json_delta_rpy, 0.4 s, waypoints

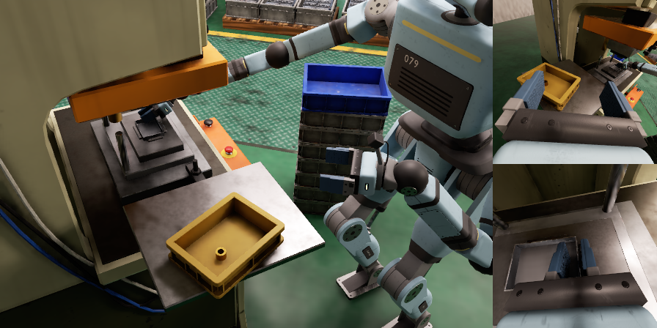R 777 -726 910, 89 -8 -45, -7 -100 4, 22. L 620 179 1255, 72 -70 -7, -70 -71 -6, 94. Camera 1164 782 1940, -37 -67 -65, -87 49 0

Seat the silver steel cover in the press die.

{"right": {"position": {"x": -0.2, "y": -1.6, "z": -0.7}, "rotation": {"roll": 0.2, "pitch": -1.2, "yaw": 0.0}}, "left": {"position": {"x": 0.7, "y": -1.0, "z": -0.1}, "rotation": {"roll": 0.1, "pitch": 0.0, "yaw": 0.0}}}
